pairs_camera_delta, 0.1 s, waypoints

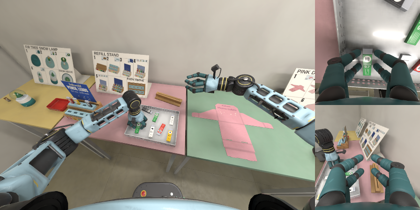R 162 -118 542, -86 -17 48, 44 -71 54, 16, tips 19 -16 131, 19 16 131, -19 16 132, -19 -16 131. L -116 120 641, 0 65 76, 99 9 -8, 28, tips 19 22 131, 19 -22 131, -19 -22 131, -19 22 131. Base. Head 1 49. Camera 584, 0 -65 -76

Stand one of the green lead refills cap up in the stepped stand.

R: position x=-1 y=+0 z=+0 grip=+1 thumb thumb_x=+0 thumb_y=-1 thumb_z=+0 index index_x=+0 index_y=+1 index_z=+0 middle middle_x=+0 middle_y=+0 middle_z=+0 ring ring_x=+0 ring_y=+0 ring_z=+0 | L: position x=+0 y=+1 z=+0 rotation rx=+0.2 ry=+0.3 rz=-0.2 grip=-6 thumb thumb_x=+0 thumb_y=-4 thumb_z=+0 index index_x=+0 index_y=+6 index_z=+0 middle middle_x=+0 middle_y=+4 middle_z=+0 ring ring_x=+0 ring_y=-5 ring_z=+0 | base forward=+0 left=-1 turn_left=-0.1
